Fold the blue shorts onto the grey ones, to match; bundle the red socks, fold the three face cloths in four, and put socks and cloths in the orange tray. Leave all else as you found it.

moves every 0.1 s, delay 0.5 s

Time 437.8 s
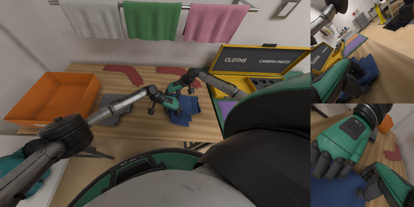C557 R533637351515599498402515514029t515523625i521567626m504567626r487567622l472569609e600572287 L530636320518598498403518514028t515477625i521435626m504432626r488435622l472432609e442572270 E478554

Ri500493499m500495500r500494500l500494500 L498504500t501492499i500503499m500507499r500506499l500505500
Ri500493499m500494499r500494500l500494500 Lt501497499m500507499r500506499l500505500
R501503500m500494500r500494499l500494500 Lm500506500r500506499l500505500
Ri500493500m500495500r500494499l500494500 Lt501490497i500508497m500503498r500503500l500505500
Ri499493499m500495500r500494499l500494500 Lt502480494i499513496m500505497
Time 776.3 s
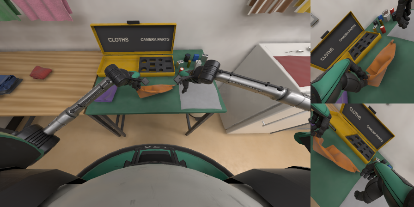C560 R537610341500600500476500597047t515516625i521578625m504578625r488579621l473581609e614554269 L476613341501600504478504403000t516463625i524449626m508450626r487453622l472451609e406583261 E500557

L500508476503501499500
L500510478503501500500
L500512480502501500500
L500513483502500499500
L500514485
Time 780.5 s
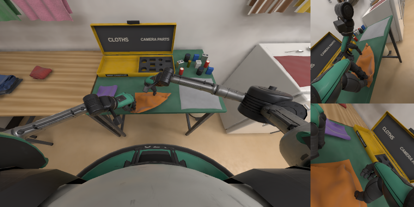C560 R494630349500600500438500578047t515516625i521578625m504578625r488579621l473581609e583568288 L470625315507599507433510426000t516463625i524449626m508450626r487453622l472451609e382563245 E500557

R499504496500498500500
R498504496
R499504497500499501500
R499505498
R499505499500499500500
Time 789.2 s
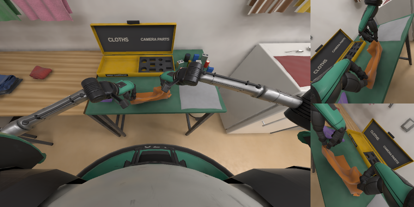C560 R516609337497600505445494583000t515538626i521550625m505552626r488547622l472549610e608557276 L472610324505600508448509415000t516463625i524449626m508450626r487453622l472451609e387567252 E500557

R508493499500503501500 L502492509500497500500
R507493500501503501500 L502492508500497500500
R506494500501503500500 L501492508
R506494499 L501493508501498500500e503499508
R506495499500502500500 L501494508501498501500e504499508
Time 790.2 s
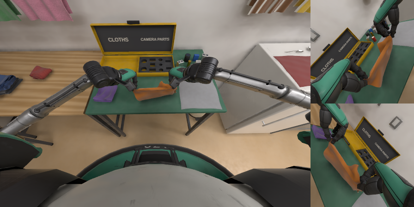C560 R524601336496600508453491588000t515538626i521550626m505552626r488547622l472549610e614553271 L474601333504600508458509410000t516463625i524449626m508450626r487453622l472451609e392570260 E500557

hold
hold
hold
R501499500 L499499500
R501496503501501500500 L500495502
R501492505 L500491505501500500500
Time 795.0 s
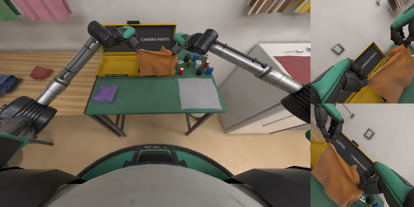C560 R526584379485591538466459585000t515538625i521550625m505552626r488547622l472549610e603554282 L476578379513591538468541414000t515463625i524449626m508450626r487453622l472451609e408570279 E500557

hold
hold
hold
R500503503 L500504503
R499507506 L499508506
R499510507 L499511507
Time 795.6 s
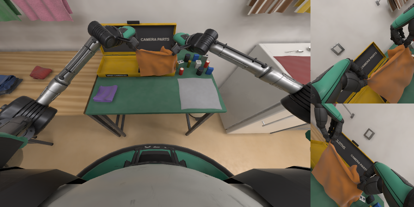C560 R526584379485591538466459585000t515538625i521550625m505552626r488547622l472549610e603554282 L476578379513591538468541414000t515463625i524449626m508450626r487453622l472451609e408570279 E500557

R499511506e496501503 L500511507500500499500
R499512505 L500512505
R499511504 L500513503
R499512502 L500514501e499502498
R500513501 L500515499
R500515498 L499515496
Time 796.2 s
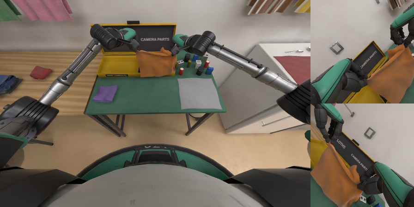C560 R525588382485591538466459585000t515538625i521550625m505552626r488547622l472549610e602555283 L476582382514591538469541414000t515463625i524449626m508450626r487453622l472451609e409571279 E500557

R500514495 L500516492
R500514492 L500516489
R501514490 L500515487
R500514488 L501514486
R500513487 L500514485
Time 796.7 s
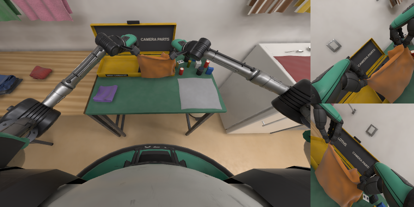C560 R525595383485591538466459585000t515538625i521550625m505552626r488547622l472549610e600558283 L476590382514591538469541414000t515463625i524449626m508450626r487453622l472451609e409573278 E500557

R500512486500500501500 L500513483
R500512485 L500513481
R500512483 L501513481
R500512482 L500513481
R500512483 L500513481499500500500
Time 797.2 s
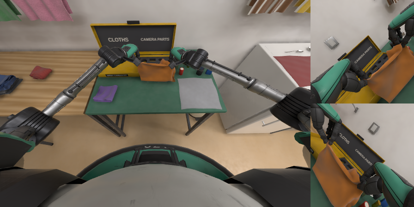C560 R525602378485591538466459585000t515538625i521550625m505552626r488547622l472549610e601562279 L476598376514591538469541414000t515463625i524449626m508450626r487453622l472451609e407577272 E500557

R500512483e505503491 L500514482
R500513484 L501515483
R500513484 L501515482499500501500
R500513484499500499500 L500514482
R500512485 L500514483498500501500
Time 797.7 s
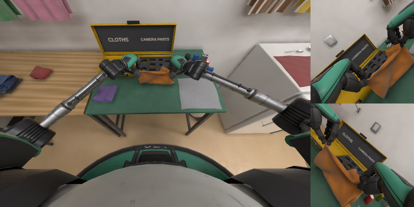C560 R525609369484591538466459585000t515538625i521550625m505552626r488547622l472549610e604566273 L476605366514591538469541414000t515463625i524449626m508450626r487453622l472451609e404580264 E500557

R500512485498500499500 L500513484
R500512485 L501513484498500500500
R500512486498500500500 L501513484
R500512486 L500513484498501501500e495500491
R499510486499500499500 L500513485e495499492
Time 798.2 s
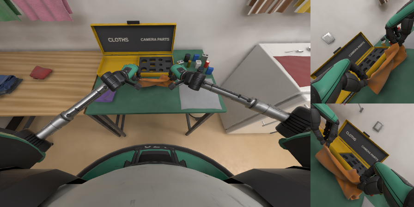C560 R525616361485591538466460585000t515538625i521550625m505552626r488547622l472549610e606568268 L476613357513592537469539413000t515463625i524449626m508450626r487453622l472451609e403583256 E500557

R499510487498500499500 L500512486498500501500
R500510488497500499500 L501511486498500501500
R500510488 L500511487497500501500
R500509488498500499500 L500511487497500501500
R500508489497500499500 L500510488497500501500
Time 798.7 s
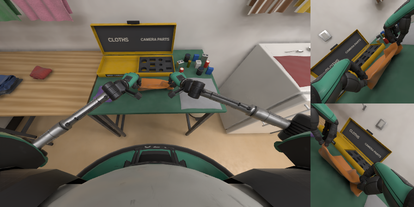C560 R525622353486593535465462586000t515538625i521550625m505552626r488547622l472549610e607570264 L476620348513593534468536412000t515463625i524449626m508450626r487453622l472451609e401583251 E500557

R500507490497500499500 L500509488
R500507491498500499500 L500508490498500501500
R500507491498500499500 L500509490497500501500
R500507491497500499500 L501508491497500501500
R500506492497500498500 L500507491497500501500
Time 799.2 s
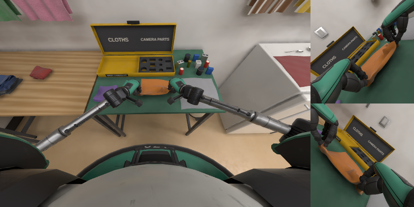C560 R525627347487594531465467588000t515538625i521550625m505552626r488547622l472549610e607572262 L476626341511595529468531411000t515463625i524449626m508450626r487453622l472451609e400584247 E500557

R500505493497500498500 L500507492
R499504494497500499500 L500507493498500501500
R499504495497500499500 L500506494498500501500
L500503496
L500501498499500500500
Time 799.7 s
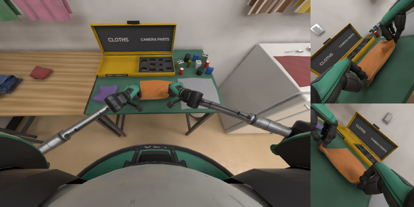C560 R525631342490596526464472589000t515538625i521550625m505552626r488547622l472549610e608572260 L476630336509596525467527409000t515463625i524449626m508450626r487453622l472451609e400584245 E500557

hold
hold
hold
R502500499498500500500t504533485i498483492m500491495l500501500 L500501499498500501500t503469486l500499500
R503501497496500499500t502521491i499492496m500499497r499507501l499505500 L499502498497500501500t502480491i496507496m496503497r499493501l498494501
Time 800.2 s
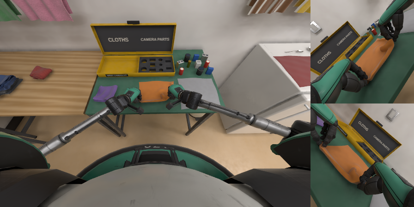C560 R525633340491597523464476590000t515538625i521550625m505552626r488547622l472549610e607572261 L476632333508597523467524409000t515463625i524449626m508450626r487453622l472451609e400584243 E500557

R503501497496500498500t501499498i500512502m499512500r499517501l498518501 L498502497496501502500t500502498i497491500m496489500r499483501l498484501
R503500498496499498500t500482499i500521500m500521500r499529502l499525501e502493506 L498502497496501502500t500517499i498478500m497477499r500475500l498475501
R503500498496499498500t500477500i499521500m500517500r500520500l500519500 L499500498496500501500t501521500i499481500m499480500r500481500l501480500
R503500498496500499500i500518498m500513499r501509498 L499500498496500501500t500519501i499482499m499485499r501491499
R502501497496500499500t500491500i500508499m500505500r501504498l502507498 L498500498497500501500t500508500i499492499m499493499r501494499l502493499
R503500498497500499500t500498500l501505499 L498500498497499501500i500497499l501496499
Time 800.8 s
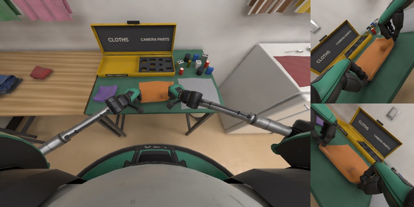C560 R525633339492598519464479591000t515539625i521552626m504554625r487550622l472551610e608571261 L476633333507598520467521408000t515462625i523448626m506449626r487450622l472448610e400584245 E500557

R503499499498501499500 L498499498497499501500r500496500
R503499498498501499500t500501500i500499500 L499499498498499501500i500501500
R502499498498501499500 L499499498498499501500
R502500498497501499500 L499500498498499501500
R502500499498501499500 L498500498498499501500
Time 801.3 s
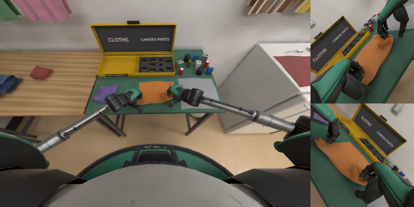C560 R527633338494599513463486592043t515518624i521576625m504575625r487574622l472575609e609569263 L475634331505599513466514407042t515482624i521424625m504425625r488427622l472424610e399583246 E500557

R502500499498502499500 L498499499498499500500
R502499499498502499500 L498499500498498500500
R501498500 L497498500
R501495501499501499500 L497496500499499501500
R501491502498501499500 L497492501498499501500
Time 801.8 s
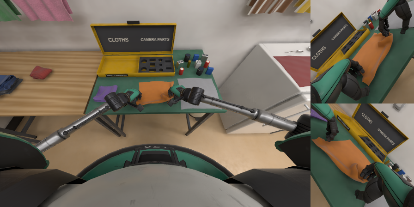C560 R528633337496600508464491593042t515518624i521575625m504575626r487576622l472577609e609568264 L474634330503600509468509406042t515482624i521425625m504424625r487425622l472422609e399583247 E500557

R500487503498501500500 L497489502498498501500
R500485503499502500500 L496487502
R501483504499502499500 L496485502499499500500
R501482504 L497485502499499500500
R500488502499500500500 L498490502
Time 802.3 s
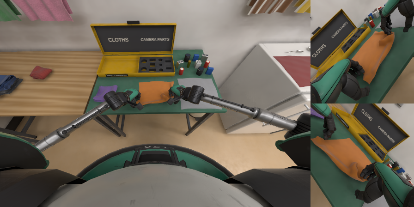C560 R529632336498600506467494594042t515519624i521575625m504575626r487576622l472577609e609567265 L473632330502600506470506405042t515482624i521425625m504424625r487425622l472422609e399583248 E500557

L499496501
hold
hold
R495501503500503500500 L503501502500502500500
R491501507500505500500 L505502504500504500500
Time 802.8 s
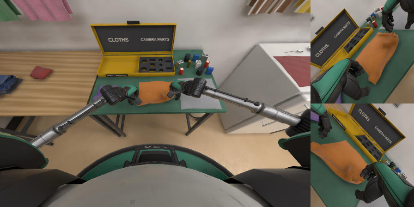C560 R530624338499600504469496595042t515519624i521575625m504575626r487576622l472577609e609565267 L471625331501600504472504404042t515482624i521425625m504424625r487425622l472422609e398581250 E500557

R488502509500506500500 L507503506500506500500
R488503509500507499500 L507504507500506500500
R487504509499507499500 L508505507500506500500
R487504509499507500500 L508505507500507500500
R488504509500507500500e484506511 L508505506500507500500
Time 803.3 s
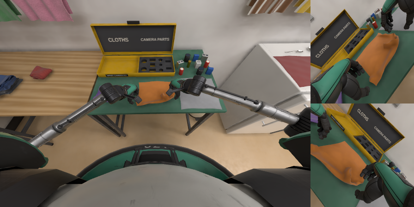C560 R528624340499600503472497596042t515519624i521575625m504575626r487576622l472577609e607567268 L472625332501600504469504405042t515482624i521425625m504424625r487425622l472422609e398581251 E500557

R489505508500506500500 L507505506500506500500
R491506506500504500500 L505506504500504500500
R494507504500503500500 L504506503500503500500
R497507502 L502506501
R499507501 L501506500
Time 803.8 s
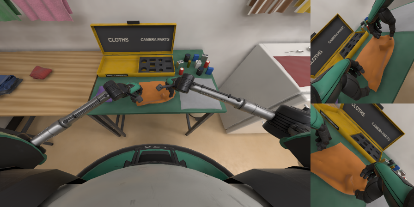C560 R521626344499600502485498599042t515519624i521575625m504575626r487576622l472577609e598571274 L476628335501600503458504409042t515482624i521425625m504424625r487425622l472422609e401582255 E500557

R500508500 L500507500
R500509499 L500507500
R500508499 L500506500
R500508500 L500505500
R500507500 L500504500
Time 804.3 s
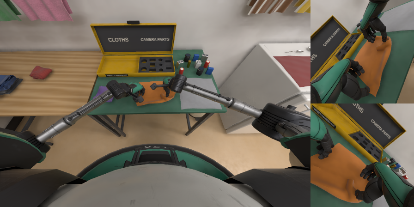C560 R518630347499600502489498599042t515519624i521575625m504575626r487576622l472577609e594574275 L478631337501600503454503411042t515482624i521425625m504424625r487425622l472422609e402583256 E500557

R500506500 L500504499
hold
R500502499
hold
Rt500499500
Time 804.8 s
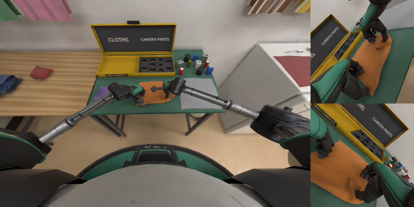C560 R518634347499600502489498599041t515519624i521575625m504575626r487576622l472577609e593575275 L478634337501600503454503411042t515482624i521425625m504424625r487425622l472422609e403583256 E500557

R500500500
Rt500502500i500498500m500497500r500497500l500497500 Lt500498500i500502500m500502500r500503500l500502500
Rt500504500i500495500m500494500r500495500l500495500 L499500499t500495500i500504500m500504500r500505500l500504500
Rr500495500l500495500 L499500498r500505500l500504500
Rt500504500i500496500m500494500r500495500l500495500 L499500497t500496500i500504500m500504500r500505500l500505500
Rt500504500i500496500m500494500r500495500l500495500 L499500497t500497500i500504500m500504500r500505500l500505500
Ri500496500m500494500r500495500l500495500 L498500497t500497500m500504500r500505500l500505500
Rt500504500i500496500m500494499r500495500l500495500 L498499497t500497500i500504500m500504500r500505500l500505500
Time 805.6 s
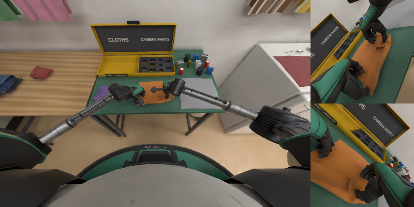C560 R518635347499600502489498599039t515520624i521574625m504574626r487574622l472576609e593575274 L478635337501600503454503411041t515481624i521426625m504425625r487426622l472423609e403583255 E500557

Rt500504500i500495500m500494499r500495500l500495500 L498499497t499497500i500503500m500504500r500505500l500505500
Rt500504500i500496500m500495500r500495500l500495500 L499500497t499497500i500503500m500504500r500505500l500505500
Rt500504500i500495500m500496500r500495500l500495500 L499500497t500497500i500503500m500504500r500506500l500506500e495497500
Rt500504500i500495500m500496500r500495500l500495500 L498500497t500496500i500503500m500504500r500506500l500506500e495496499
Rt500504500i500495500m500495500r500495500l501495500 L498500498501500499500t500496500i500504500m500504500r500506500l500506500
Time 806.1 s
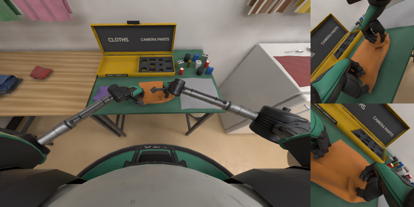C560 R518635346499600502489498599025t515526624i521567625m504564626r487566622l472568609e593575274 L477635335501600503454503411029t516476624i521432625m504432625r487434622l472431609e402583254 E500557

Rt500504500i500495500m500495500r500495500l501495500 L499500498t500496500i500504500m500504500r500506500l500506500
Rt500504500i500495500m500495500r500495500l500495500 L499500497t500496500i500504500m500504500r500506500l501506500
Rt500504500i500495500m500495500r500495500l500495500 L498499497t500496500i500504500m500504500r500506500l501506500
Rt500505500i500495500m500495500r500495500l500495500 L498500497t500496500i500504500m500504500r500506500l500506500
Rt500505500i500495500m500495500r500495500l500495500 L499500497t500496500i500504500m500504500l500505500
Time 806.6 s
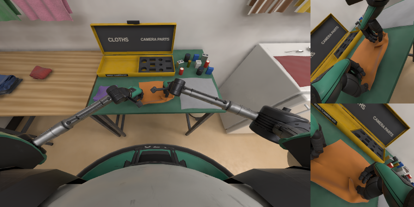C560 R518635347499600502489498599012t515532624i521560625m504557625r487559622l472560609e593575274 L476635334501600503454503411019t515471624i521437625m504438625r487442622l472439609e400582253 E500557

Rt500505500i500494499r500495500l500495500 Lt500496500i500504500m500505500
Ri500498500m500502500r500501500l500501500 Lt500496500i500504500m500505500
Rt500507498i500496498m500501499r500502500 Lt500496500i500504500m500505500
Rt500503499i500498499m500502499 Lt500495500i500505500m500505500
Rt500504499 Lt500495500i500505500m500505500
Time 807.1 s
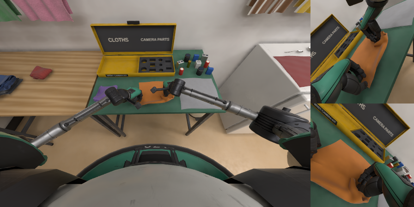C560 R518635347499600502489498599000t515538624i521553626m504549625r487551622l472553609e593576274 L475636332502600504454504411007t515465624i521443625m504444625r487451622l472448610e399582252 E500557

Rt500504499i499497499 Lt500495500i500506499
Rm500499500 Lt500494500
Rm500499500
Lt501492497i499505498m501503499
Ri500496499 Lt502481492i499513495m501505497
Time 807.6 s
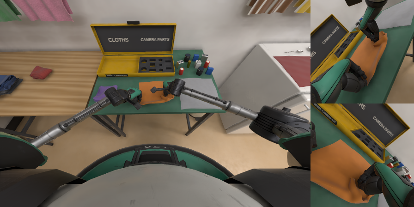C560 R518635347499600502489498599000t515541624i521551626m504550625r487551622l472553609e593575274 L475635332502600504454505411000t515460625i521448626m504450625r487453622l472451610e399581252 E500557

Lt503470487i498518492m501508496
Lt504469486i497519492m501508496
Rt501503499i500497499 Lm501507496
hold
hold
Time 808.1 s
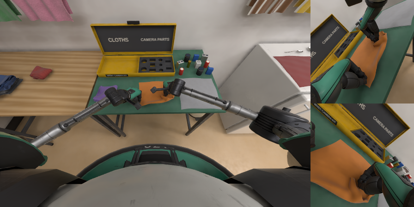C560 R518635347499600502489498599000t515541624i521552626m504550625r487551622l472553609e593575274 L475635332502600504454504411000t515458625i521449626m504453626r487453622l472451610e399581252 E500557

hold
hold
Rt500503499
hold
hold
hold
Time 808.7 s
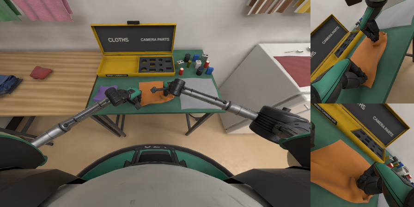C560 R518635347499600502489498599000t515541624i521551626m504550625r487551622l472553609e593575274 L475635332502600504454504411000t514453624i523451625m503454625r487453622l472451610e399581252 E500557

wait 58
R500496500m500501500 L500497500t505475488i496516492m501506496
R500491500t500495500i500507501m500508501r500508501l499507501 L500495500t503489494i498506497m500496499r499492501l499494501
R500489500t500483500i501517501m500518501r500518501l499518501 L500494501t502513501i499488501m499480503r499479502l498482501
R500490500t500475500i501526500m500522500r500522500l500524500 L501494501499500501500t502527501i499476501m500473502r500478500l499474500
R500492500i500520499m500521500l501516500 L501495501t502526502i499478500m501477501r500480499l501480499
R500493500i499513499r500510499l501510499 L501496501t500521500i499483499m502487498r501489498l501490499
R500495500m500507500r500507499l501506499 L501497502i499493499m501494499r501493499l501494499
R500497500 L501497502499500500500
L502499502t500502500m500499500
L502500502
